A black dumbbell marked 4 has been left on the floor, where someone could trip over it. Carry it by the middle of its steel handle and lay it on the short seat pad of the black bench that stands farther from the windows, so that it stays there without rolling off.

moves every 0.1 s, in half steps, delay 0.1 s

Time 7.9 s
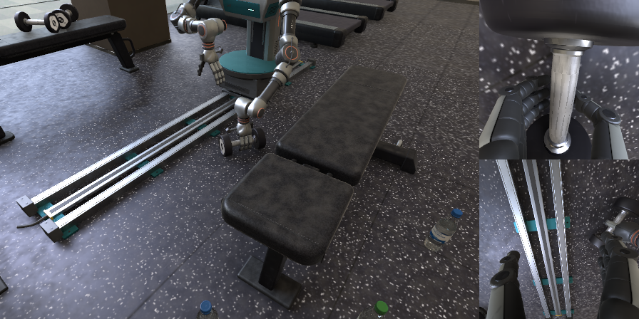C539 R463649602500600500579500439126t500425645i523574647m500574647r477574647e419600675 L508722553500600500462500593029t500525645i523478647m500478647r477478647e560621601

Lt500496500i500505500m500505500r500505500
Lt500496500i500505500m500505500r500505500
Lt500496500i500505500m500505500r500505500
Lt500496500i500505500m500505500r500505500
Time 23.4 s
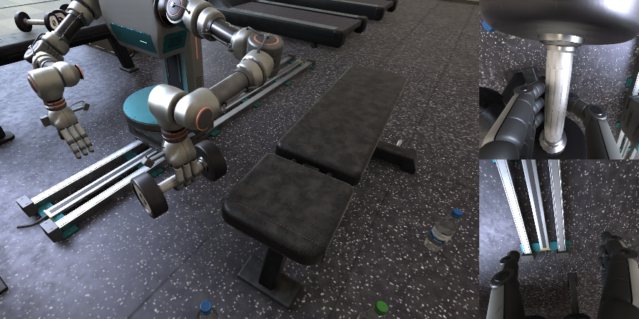C539 R354649452500600500580500440126t500425645i523574647m500574647r477574647e310600525 L465630389500600501431499573000t500506643i523495647m500493647r477496645e517567451

L579372483498484500500
L583390481496484499500
L587442482496484499500
L592450480498486498500
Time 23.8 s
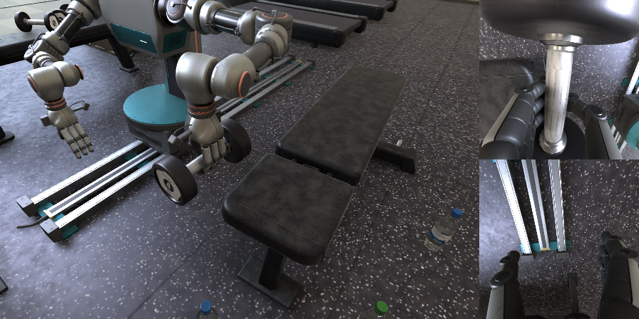C539 R354649452500600500580500440126t500425645i523574647m500574647r477574647e310600525 L483612385499600500423499564000t500506643i523495647m500493647r477496645e523554456

L594436479498488500500
L596400477496490499500
L600410480496492497500
L602440480496494497500
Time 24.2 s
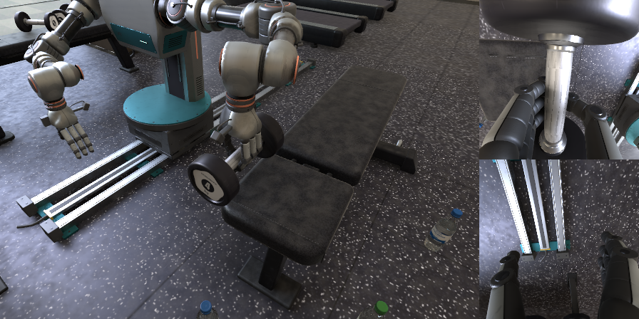C539 R354649452500600500580500440126t500425645i523574647m500574647r477574647e310600525 L504603379499600501418499557000t500506643i523494647m500493647r477496645e525547459

L602468480496496497500
L598482479
L589490482
L566508489
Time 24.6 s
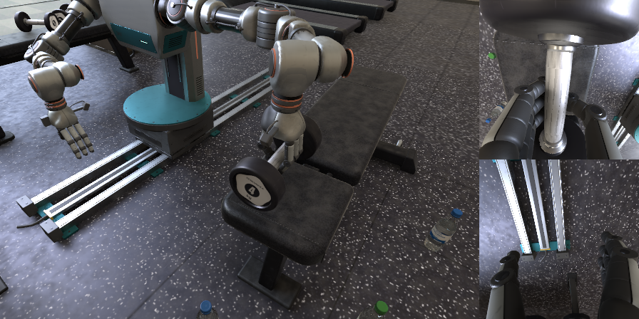C539 R354649452500600500580500440126t500425645i523574647m500574647r477574647e310600525 L526603374499600501416499555000t500506643i523494647m500493647r477496645e524550458

L541518494
L518512499
L504502503
L499494504
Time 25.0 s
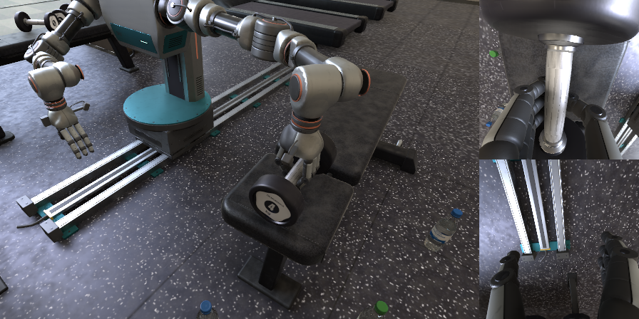C539 R354649452500600501580501440126t500425645i523574647m500574647r477574647e310600525 L534614372499600501416499555000t500506643i523494647m500493647r477496645e522557455

L500488502
L500484502
L498480502
L497472504
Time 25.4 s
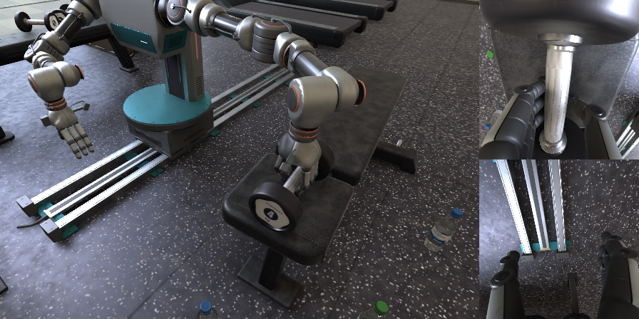C539 R354649452500600501580501440126t500425645i523574647m500574647r477574647e310600525 L534618372500600501416499555000t500506643i523494647m500493647r477496645e522558455

hold
hold
L499466504
L499470504
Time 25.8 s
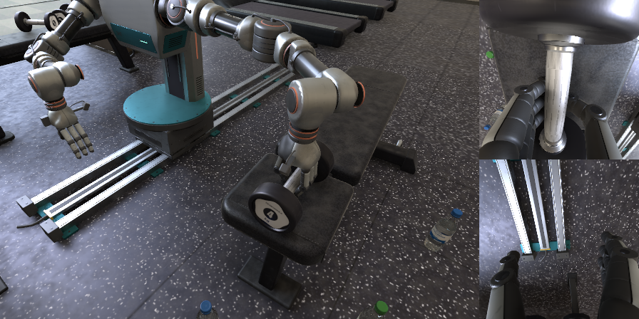C539 R354649452500600500580501440126t500425645i523574647m500574647r477574647e310600525 L534619372499600500416499555000t500506643i523495647m500493647r477496645e522558455

L499474504
L497478504
L497480504
L497480504
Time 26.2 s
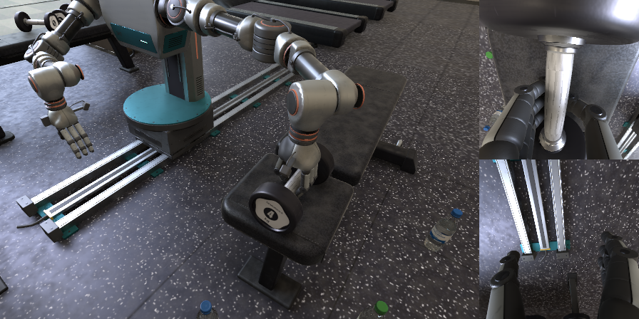C539 R354649452500600500580500440126t500425645i523574647m500574647r477574647e310600525 L534620372499600500416500555000t500506643i523495646m500493647r477495646e522558455

L497486504
L498470502500500500500
L497470504
hold
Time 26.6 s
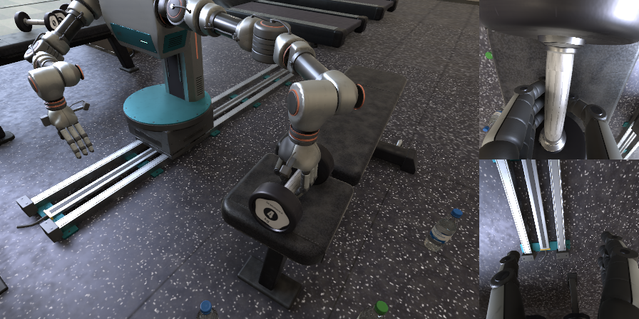C539 R354649452500600500580501440126t500425645i523574647m500574647r477574647e310600525 L534620372498600499416499555000t500506643i523495646m500493647r477495646e522558455

hold
hold
hold
L497470504
hold
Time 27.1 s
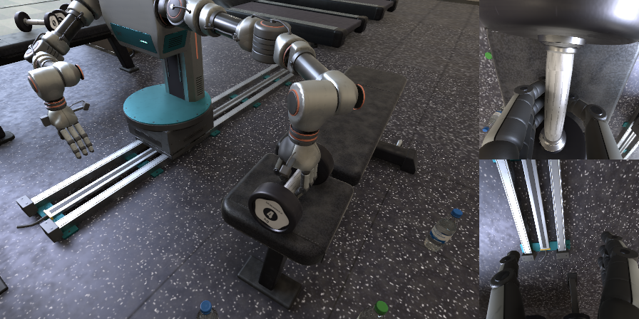C539 R354649452500600500580500440126t500425645i523574647m500574647r477574647e310600525 L534620372498600500416499555000t500506643i523495646m500493647r477495646e522558455

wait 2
Lt500477485m500515493r500513494
L499490504t500488494i500507497m500507497r500506497
Lt500501500i500501500m500500501r500501500
L497490504t500502500i500499500m500498500r500499500
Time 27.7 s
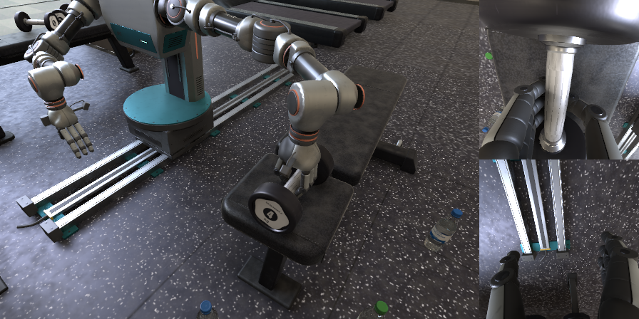C539 R354649452500600500580500440126t500425645i523574647m500574647r477574647e310600525 L534620372499600499416499555000t500506643i523495646m500493647r477495646e522558455

L498490502500500500500t500502500i500499500m500498500r500499500
Lt500502499i500499499m500498499r500499499
Lt500502499i500499499m500497499r500499499
Lt500509500i500491499m500491499r500492499
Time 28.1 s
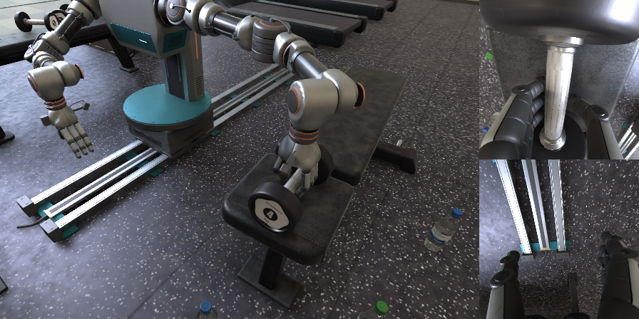C539 R354649452500600500580500440126t500425645i523574647m500574647r477574647e310600525 L534619372498600499416499555002t500510644i523491647m500490647r477491647e522558455

Lt500518500i500486498m500485499r500485499
Lt500522501i500479498m500482499r500479499
Lt500516501i500480499m500485500r500478499
Li500489500m500492500r500489500
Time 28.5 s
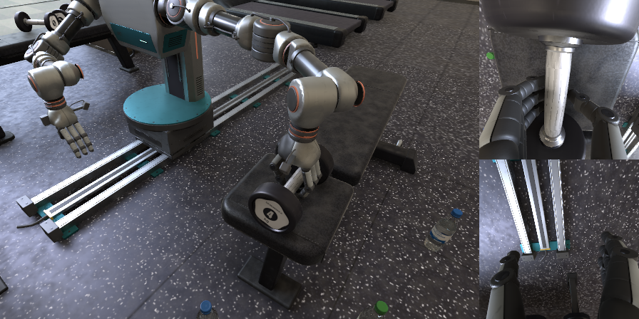C539 R354649452500600500580500440126t500425645i523574647m500574647r477574647e310600525 L534619372499600499416499555037t500528645i523472646m500473646r477472646e522558455

Lt500503501i500499501m500498501r500499501
L502496500t500506500i500497501m500495500r500499501
L506490501500500498500t500511500i500492501m500490500r500493501
L508472499t500516500i500486500m500485500r500486500
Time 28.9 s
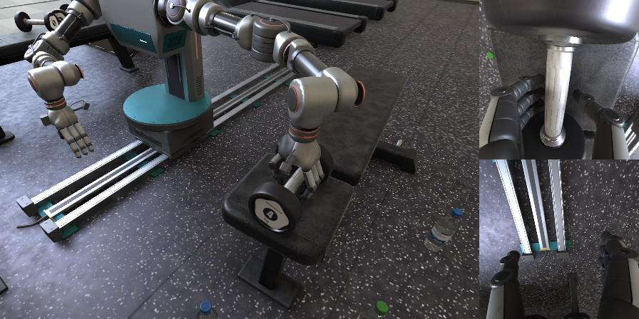C539 R354649452500600500580500440126t500425645i523574647m500574647r477574647e310600525 L534618372499600499416500555050t500534645i523466647m500467647r477467647e522558455

L506450497500500498500t500514500i500487500m500486500r500487500
L502430498498500498500t500510500m500491500r500491500
L500412500492500499500
L500400502486500498500
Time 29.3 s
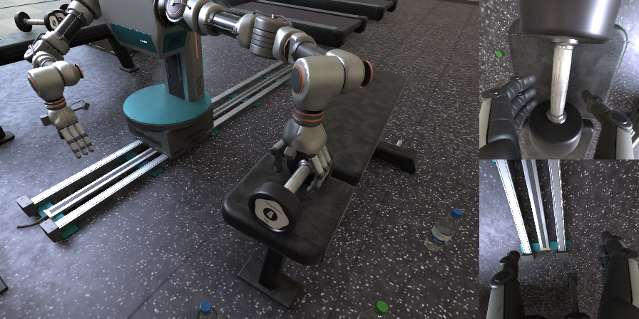C539 R354649452500600500580500440126t500425645i523574647m500574647r477574647e310600525 L535606372500600498416502555074t500546645i523455647m500454647r477455647e521557454

L499400504482500498500
L498412502482500498500
L498426502486500498500
L498446500492500499500
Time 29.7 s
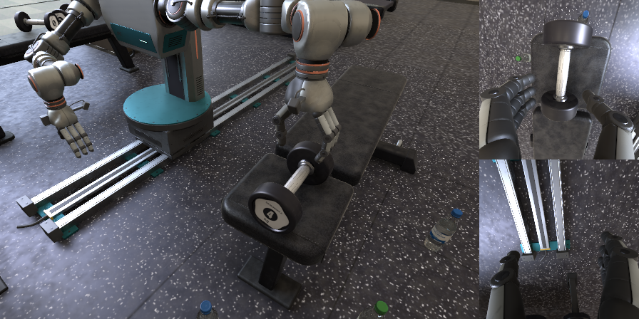C539 R354649452500600500580500440126t500425645i523574647m500574647r477574647e310600525 L535586372503599485417510554077t500548645i523454647m500454647r477454647e527543461

L498466500
L498484500498500502500
L500494500
L500498500500500500500
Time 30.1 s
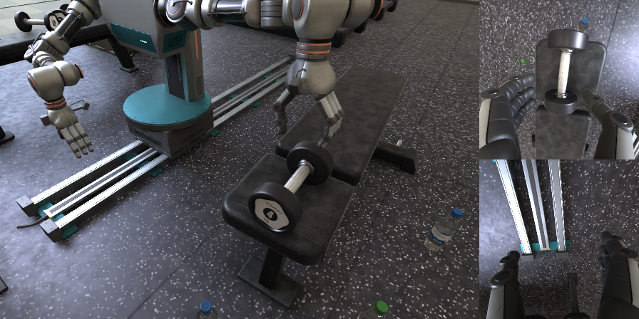C539 R354649452500600500580500440126t500425645i523574647m500574647r477574647e310600525 L535579372503598482416512554077t500548645i523454647m500454647r477454647e527540463

L500500500
hold
hold
hold
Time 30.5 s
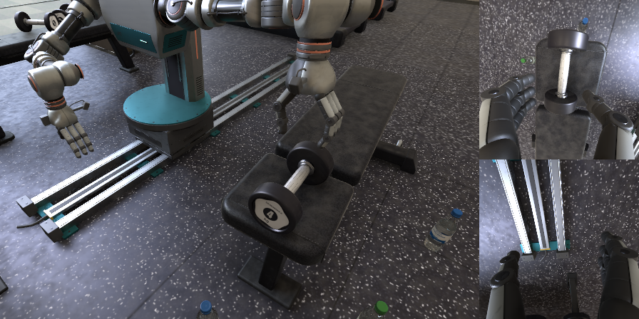C539 R354649452500600500580500440126t500425645i523574647m500574647r477574647e310600525 L535579372503598482416512554077t500548645i523454647m500454647r477454647e527540463

hold
hold
hold
hold
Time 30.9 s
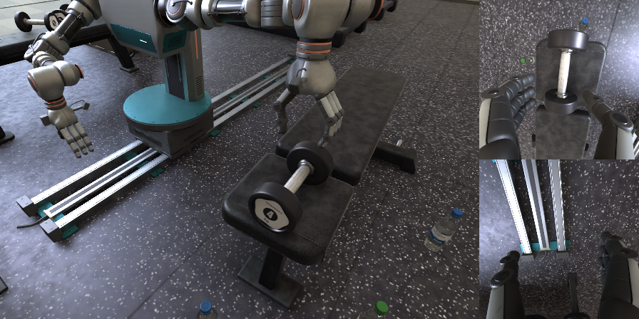C539 R354649452500600500580500440126t500425645i523574647m500574647r477574647e310600525 L535579372503598482416512554077t500548645i523454647m500454647r477454647e527540463

hold
hold
hold
hold
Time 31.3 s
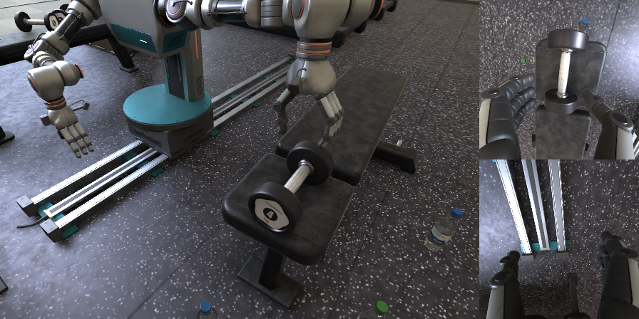C539 R354649452500600500580500440126t500425645i523574647m500574647r477574647e310600525 L535579372503598482416512554077t500548645i523454647m500454647r477454647e527540463

done
